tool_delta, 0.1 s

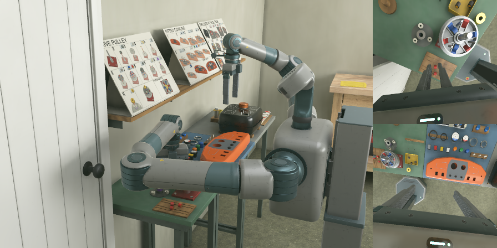R 206 477 1845, 0 100 0, 40 0 92, 128. L -57 744 1486, 0 100 1, 98 0 19, 22. Camera 1632, 0 31 95, 100 0 0

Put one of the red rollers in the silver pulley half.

R500500500500500500500 L493500536500499511500
